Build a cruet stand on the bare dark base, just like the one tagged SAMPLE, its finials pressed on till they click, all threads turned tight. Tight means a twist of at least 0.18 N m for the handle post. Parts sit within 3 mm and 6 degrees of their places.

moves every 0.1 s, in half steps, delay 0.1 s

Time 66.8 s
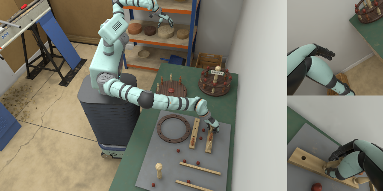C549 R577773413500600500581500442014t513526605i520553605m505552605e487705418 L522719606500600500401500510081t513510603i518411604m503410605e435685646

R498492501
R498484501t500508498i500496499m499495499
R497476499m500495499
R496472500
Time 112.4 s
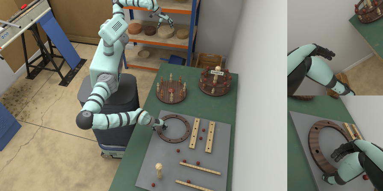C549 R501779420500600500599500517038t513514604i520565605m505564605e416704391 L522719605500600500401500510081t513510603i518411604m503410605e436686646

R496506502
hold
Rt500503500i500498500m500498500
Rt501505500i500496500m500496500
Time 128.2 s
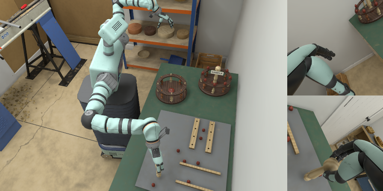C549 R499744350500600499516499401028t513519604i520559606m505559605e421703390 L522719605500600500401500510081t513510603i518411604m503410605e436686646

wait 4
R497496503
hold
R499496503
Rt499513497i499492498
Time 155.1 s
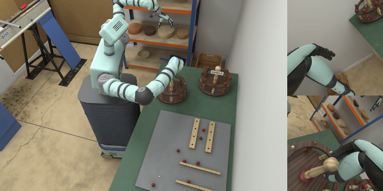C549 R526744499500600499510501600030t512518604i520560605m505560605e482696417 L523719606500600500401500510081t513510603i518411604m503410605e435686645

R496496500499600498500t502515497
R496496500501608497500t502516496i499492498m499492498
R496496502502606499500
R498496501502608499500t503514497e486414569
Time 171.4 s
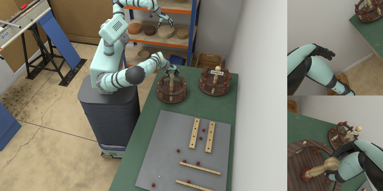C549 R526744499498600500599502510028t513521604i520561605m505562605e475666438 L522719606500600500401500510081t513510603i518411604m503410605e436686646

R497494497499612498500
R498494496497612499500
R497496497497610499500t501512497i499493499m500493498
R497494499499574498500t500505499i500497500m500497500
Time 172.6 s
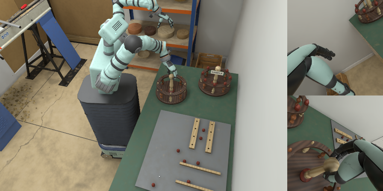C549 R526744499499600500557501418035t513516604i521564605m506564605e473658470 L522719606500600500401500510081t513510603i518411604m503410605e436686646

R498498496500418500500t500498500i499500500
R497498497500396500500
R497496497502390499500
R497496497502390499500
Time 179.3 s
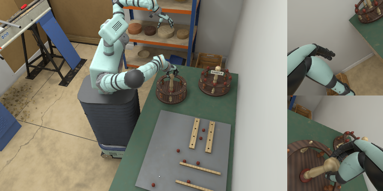C549 R526745499500600500586500551027t510519604i521558605m505559605e474674425 L522719606500600500401500510081t513510603i518411604m503410605e436686646

R498500501500508500500t507518496i498491498m500493498
R497500499500538500500t507526491i498487496m500489496
R497498499500570500500t508536485i498482495m500484494
R498498501500582500500t507536484i497481494m500483493
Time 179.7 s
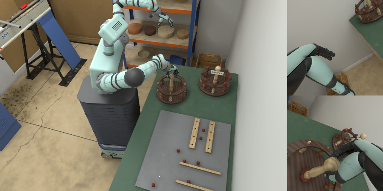C549 R526745499499600500594501534026t512520604i520558605m505559605e475670431 L522719606500600500401500510081t513510603i518411604m503410605e436686646

R498498501500584500500e500448598
R497498499499586498500t510534486i497483495
R498498496499578498500t512529489i497486496m499486495e506476586
R497498497499546498500t514523493i498490497m499489496
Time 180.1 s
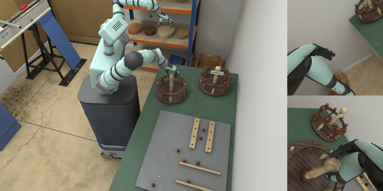C549 R526745499500600500596500473025t506520604i521556605m506559605e474661450 L522719606500600500401500510081t513510603i518411604m503410605e436686646

R497498497500516500500t515518495i497493498m498491497
Rt513513497i498495499m499493498
Rt510510498i498496499m499495499
Rt508508499i498496499m500496499
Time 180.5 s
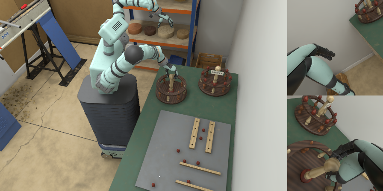C549 R526745499500600500592500461027t510519604i521558605m505559605e475661452 L522719606500600500401500510081t513510603i518411604m503410605e436686646

R499502498t508511498i498495499m500495499
R499504498500508500500t508518496i498492498m499492498
R497502497500532500500t506527492i498488497m499488496
R497502497500548500500t504533487i498485495m499485494
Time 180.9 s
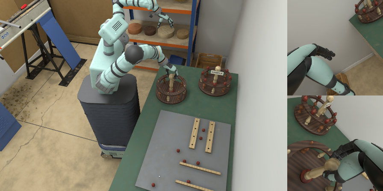C549 R526746499500600500590500457027t515519604i520557605m505559605e475660456 L522719606500600500401500510081t513510603i518411604m503410605e436686646

R497502497500534500500m500484494
R496500495500514500500t507530489i498487496m500484494
Rt508527490i498488497
Rt508525491i498490497m499487495
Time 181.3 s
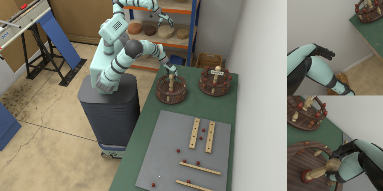C549 R526746499500600500580500440025t510520604i521556605m506560605e474659461 L522719606500600500401500510081t513510603i518411604m503410605e436686646

Rt506516496i498494499m499491498
Rt501505499i499498499m500497499
Rt500499500i500501500m501500500
Rt500499500m500501500
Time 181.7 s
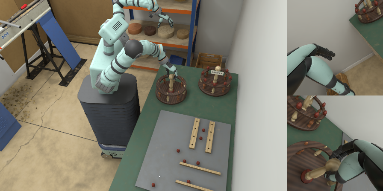C549 R526746499500600500580500440027t510519604i521557605m506561605e474659461 L522719606500600500401500510081t513510603i518411604m503410605e436686646

Rt500499500i500502500m500502500
Rt500498500i500502500m499502500
Rt501494500i500506500m500506500
Ri499506500m500504500
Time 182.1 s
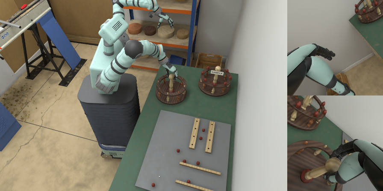C549 R526746499500600500580500439034t511516604i521561605m506564606e474659461 L522719606500600500401500510081t513510603i518411604m503410605e436686646

Rt502497500i499504500m500501500
Rt501500500
Rt501501500
R497492497
R494486496500490500500t501504500i500497500m500496500
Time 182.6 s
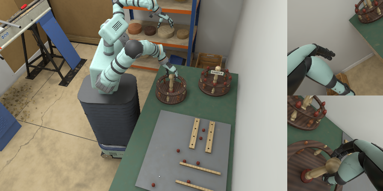C549 R526746499500600500579500439039t512513604i520565605m506565606e474659461 L522719606500600500401500510081t513510603i518411604m503410605e436686646

R494490496501450502500t500505500i500495500m500494500
R497496497500420500500t500505500i500495500
R498498496500444500500t500505500i500495500m500500499e510528426
R498498496500480500500t500504500i500499500m500501499
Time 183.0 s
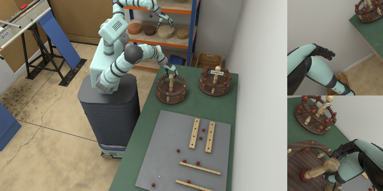C549 R525745499500600499596500473031t512518605i520560605m506561606e475662446 L522719606500600500401500510081t513510603i518411604m503410605e436686646

R498502501t501508498i499496499m500495498
R496506502502506499500t502525492i498488497m499486496
R497504499502530499500t503530489i498484496m499484495
R498502496500554500500t504532487i498483495m499483494
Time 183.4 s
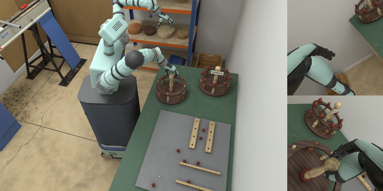C549 R525745499500600500596500473027t512520604i520559605m505560605e475662448 L522719606500600500401500510081t513510603i518411604m503410605e436686646

R497502497500564500500t506535484i498481494m499481493
R497502497500560500500t510538482i497481493m499479492
R496502495500538500500t513534485i497484494m499480492
Rt516528489i497489496m499483494
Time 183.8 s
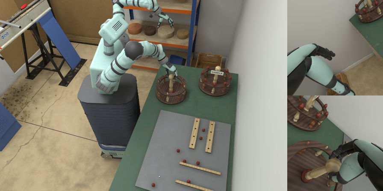C549 R526745499500600500579500439024t503522603i522556605m506561605e474659460 L522719606500600500401500510081t513510603i518411604m503410605e436686646

Rt518522493i497492498m499486496
Rt519517496i497495499m498489497
Rt517512498i497497499m498491498
Rt510510498i498498500m499492498
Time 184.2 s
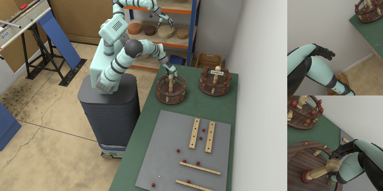C549 R526745499500600500576500435024t514522604i520555605m506561605e474659462 L522719606500600500401500510081t513510603i518411604m503410605e436686645

Rt500506498
Rt496505498i500498499m500491497
Rt498503499i500499499m500495498
Rt500501500m500499500
Rt501500500i500501500m500501500
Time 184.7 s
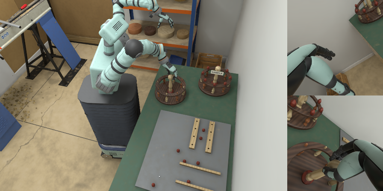C549 R526746499500600500575500434022t520524603i519555604m505560605e474659462 L522719606500600500401500510081t513510603i518411604m503410605e436686645

Rt501499500i500502500m500502500
Rt500498500i500503500m500502500
Rt500497500i500503500m500503500
Rt497490501i500510501m500508500
Rt495490501
Rt494492501m500503500
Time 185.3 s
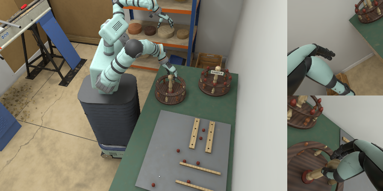C549 R525746499500600500575500434030t520520604i520560604m505565605e474659462 L522719606500600500401500510081t513510603i518411604m503410605e436686645

Rt495495500i500503500
hold
hold
R497486499
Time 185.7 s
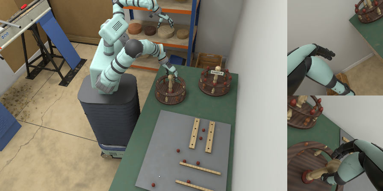C549 R525746499500600500575500434043t514512604i520567605m505568605e474659462 L522719606500600500401500510081t513510603i518411604m503410605e436686645

R497466499t499500500
R501448491500504500500t499506500i500495500m500495500e486490482
R507436480500512500500e491494473
R513444469500518500500e494498474
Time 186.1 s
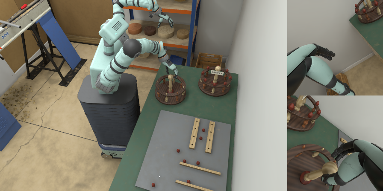C549 R526738498500600500573500432039t513513604i520565605m505566605e471657458 L522719606500600500401500510081t513510603i518411604m503410605e436686646

R519468457500520500500t500504500i500496500m500496500
R521490452500518500500t500502500i500499500m500499500
R519500457500516500500t501515497i500493499m500493498
R520506455498518501500t500501500i500499500m500498500e522520475
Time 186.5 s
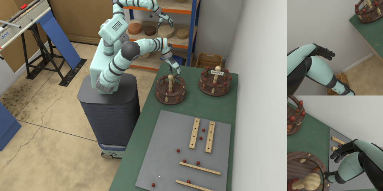C549 R530732489499600501563501423031t513518604i520561605m505562605e471658454 L522719606500600500401500510081t513510603i518411604m503410605e436686645

R526512439498522501500t501512497i500493499m500493499e528528469
R536522422499528498500t500494501i500502500m500501501e525528472
R543530412499532498500i500502501
R545534407500536500500t499493502
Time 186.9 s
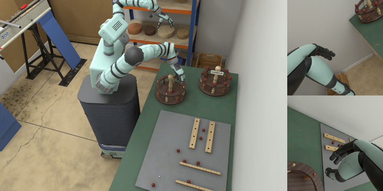C549 R538737475499600500548501412020t513524603i520557605m505557604e477664448 L522719606500600500401500510081t513510603i518411604m503410605e436686646

R544538408499536498500
R544538408499536498500
R544540408499536498500e539552479
R540540414499532498500e538560473
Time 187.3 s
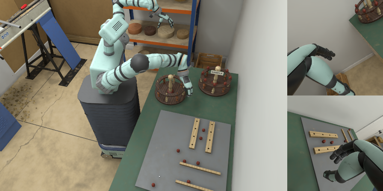C549 R547744457499600501525501403028t513519605i520560606m505559605e482670445 L522719606500600500401500510081t513510603i518411604m503410605e436686645

R533536425499528498500e533556480
R528530438499524498500e530554483
R523520451499520498500e524548485
R522522454499518498500
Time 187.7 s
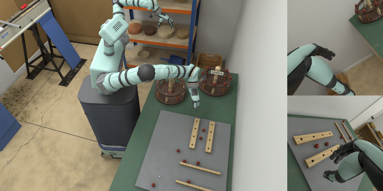C549 R555752441499600501503501400028t513519605i520560606m505559605e489682440 L523719606500600500401500510081t513510603i518411604m503410605e435686645

R526532443499522498500
R532542432499526498500e535576496
R536552426499524498500e538592503
R532558432499518498500e533598506
